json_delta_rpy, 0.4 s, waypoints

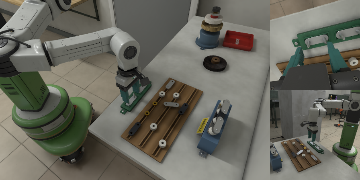R 654 -282 63, 1 0 -100, 55 83 1, 56. Base. Camera 728 -751 593, -8 68 -73, 100 7 -5

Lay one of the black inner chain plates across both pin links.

{"arm": {"position": {"x": 6.5, "y": -41.8, "z": 8.7}, "rotation": {"roll": 0.0, "pitch": 0.5, "yaw": -28.7}}}
